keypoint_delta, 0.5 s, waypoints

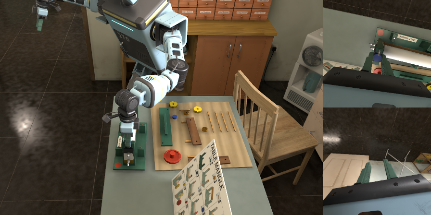R -660 824 1627, -32 94 -12, 38 1 -92, 37. L -105 964 899, 0 100 -8, 0 8 100, 23. Base. Camera 1128, 2 65 76, 100 -4 0

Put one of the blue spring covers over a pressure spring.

R500500500 L499504492500497494500504539 B500500500
